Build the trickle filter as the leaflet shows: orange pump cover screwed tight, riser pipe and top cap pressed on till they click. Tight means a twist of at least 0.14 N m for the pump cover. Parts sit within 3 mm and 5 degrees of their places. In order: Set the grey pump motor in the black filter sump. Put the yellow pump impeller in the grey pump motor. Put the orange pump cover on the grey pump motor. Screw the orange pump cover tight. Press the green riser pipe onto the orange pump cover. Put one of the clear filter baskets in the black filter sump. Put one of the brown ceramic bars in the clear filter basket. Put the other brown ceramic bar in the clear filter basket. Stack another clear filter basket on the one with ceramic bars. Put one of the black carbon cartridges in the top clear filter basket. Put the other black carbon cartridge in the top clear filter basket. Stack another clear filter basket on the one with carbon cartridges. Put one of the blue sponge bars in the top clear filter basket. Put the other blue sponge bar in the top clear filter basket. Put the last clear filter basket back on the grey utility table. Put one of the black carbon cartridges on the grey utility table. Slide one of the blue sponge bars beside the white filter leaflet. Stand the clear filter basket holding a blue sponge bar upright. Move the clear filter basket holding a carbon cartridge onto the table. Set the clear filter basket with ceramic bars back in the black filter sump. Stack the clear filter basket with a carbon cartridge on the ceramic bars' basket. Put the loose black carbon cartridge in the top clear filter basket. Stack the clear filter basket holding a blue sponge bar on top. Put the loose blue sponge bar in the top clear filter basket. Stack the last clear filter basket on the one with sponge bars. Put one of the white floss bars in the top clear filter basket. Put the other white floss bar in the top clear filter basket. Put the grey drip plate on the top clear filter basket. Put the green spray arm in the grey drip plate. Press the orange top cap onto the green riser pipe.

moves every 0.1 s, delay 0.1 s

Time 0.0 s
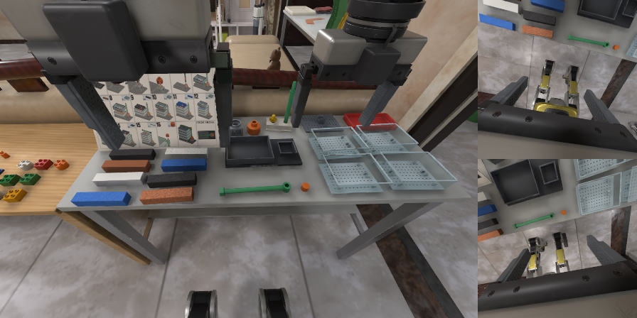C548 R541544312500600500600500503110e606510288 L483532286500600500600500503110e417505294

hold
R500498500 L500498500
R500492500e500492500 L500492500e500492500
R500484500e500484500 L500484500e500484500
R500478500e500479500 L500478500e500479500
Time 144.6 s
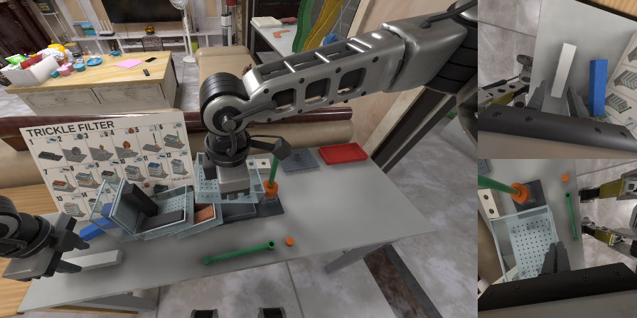C548 R499582297502600501519500402003e568512305 L406615276500600501481499598047e373527221

R543508478501500496500 L499451517499502504500
R549510491500500496500 L506453523499502505500
R552510500500500497500 L514457528498501507500
R553511503500500497500 L521463530498501510500
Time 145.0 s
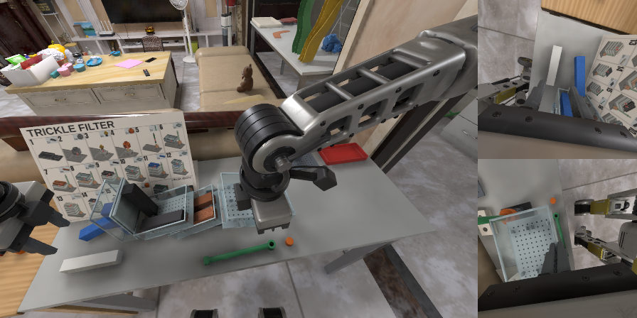C548 R516586287508600502519501402003e580511303 L405595283496600500483499598046e373528221

R553511505500500497500 L529474531498501514500
R552511505501500496500e546504472 L536485530497501517500
R552510505501500496500e544504467 L540493528497500518500
R552510505501500497500e544507461 L541498526497500518500e540495583
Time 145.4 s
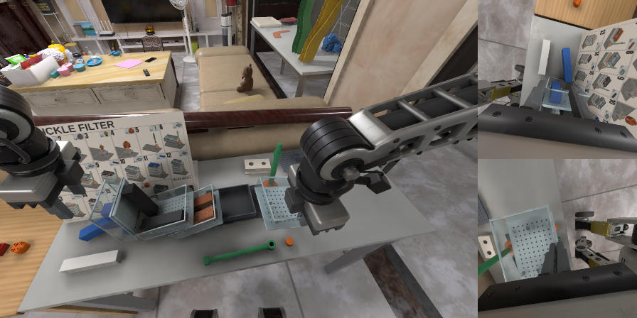C548 R539591289512599503519500402003e601514292 L417583295477597496484500599046e375528250

R553510505501500497500 L542501525497500518500e551485577
R553510504501500496500 L540503524498501518500e559478567
R552510505 L533511519498501517500e557483552
R551510505501500497500e529521448 L524517514498500515500e552490538
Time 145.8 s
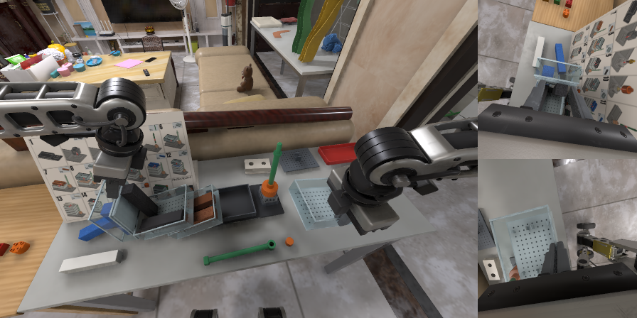C548 R562595291516599503519500402003e620518273 L434583306451587492484500599046e395523283

R551510505501500496500e523523448 L514518509499500511500e538491524
R553511505501500496500 L507514505499500506500e525493513
R553510505501500496500 L502508502e511496505
R552510505501500496500 L501503500500501500500
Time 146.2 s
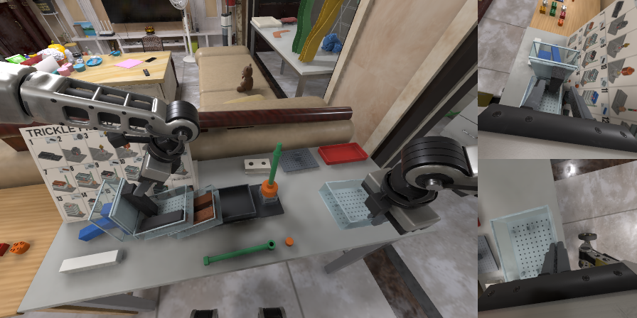C548 R585600293521598504519500402003e630527251 L441590311437577490484500599046e413519296

R552510506501500497500
R551511508501500497500
R545515517501500496500
R535519528501500495500
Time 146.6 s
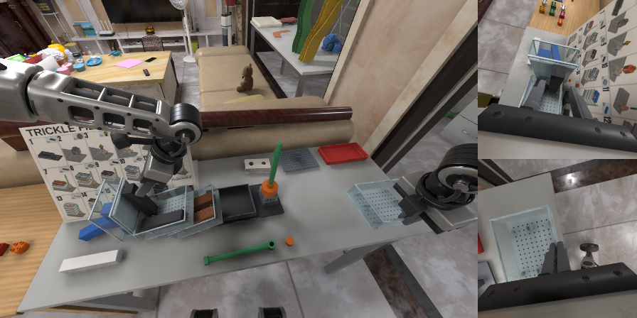C548 R607605296525597505519500402003e632530236 L442590311436577490484500599046e414518296

R519523538501500496500
R506524543501500497500
R498524539501500497500
R496524531
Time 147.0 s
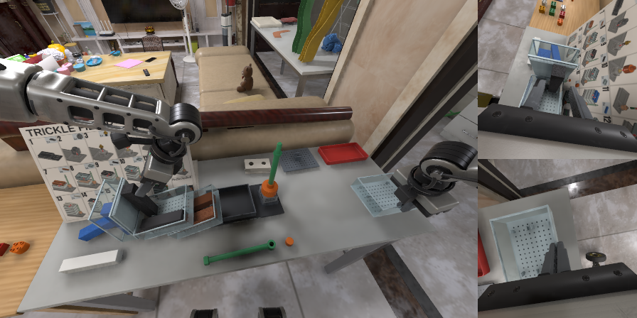C548 R618614310531595505519499402003e630529250 L442590311437577490484500599046e414518296

R496520518
R498516507501500500500
R499511501
R499508500
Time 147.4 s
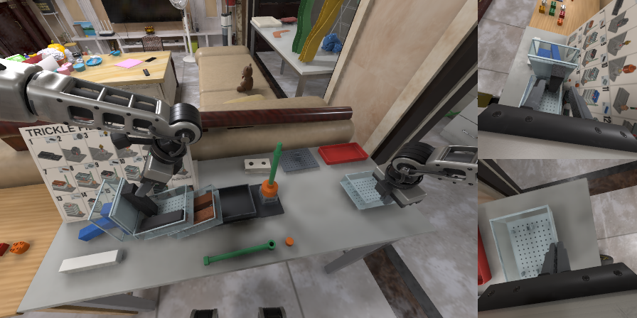C548 R617623319532594506519500402003e626530263 L442590311437577490484500599046e414518296

R499507500
R499506500
R499504500
hold
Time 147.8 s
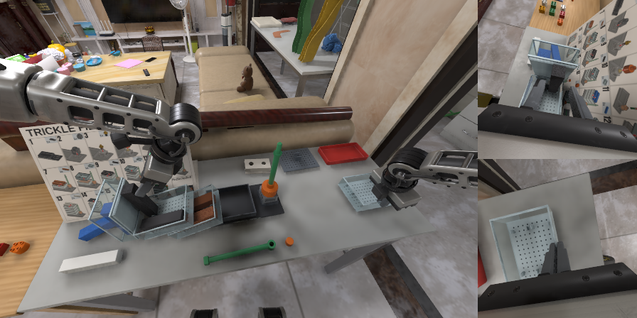C548 R617627319533594506519500402003e625531264 L442590311437577490484500599046e414518296

hold
hold
R500501500500500501519 L497503499500499500500
L494507498e499496499
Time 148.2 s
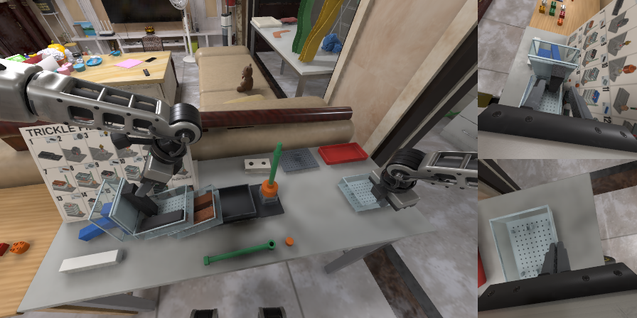C548 R617627319533594507519500402003e625532265 L442590311437577490484500599046e414518296

L490512497500499500500e499496499
L488514497e496499498
L486516497
L487515498
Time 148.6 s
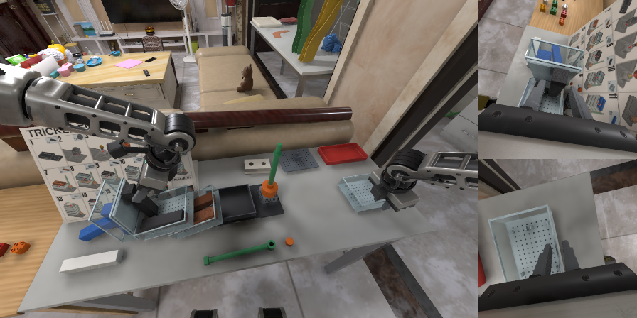C548 R617627319533594507519500402022e625532265 L437596310437577489483500599046e413518295

L490512499
L493508499
hold
L500501500
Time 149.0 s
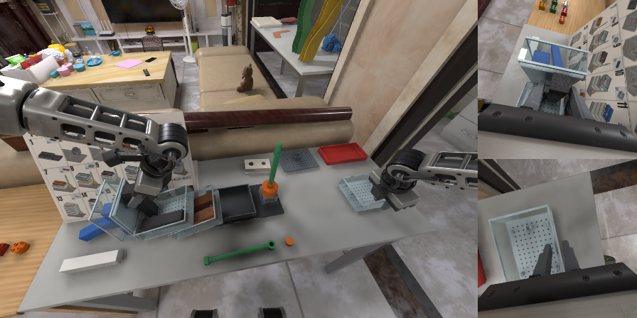C548 R617627319532594507519500402022e625532264 L433601309437577489483500599046e410520294

hold
hold
L500500500500500500460
L500500500500500500460
L500500500500500500471
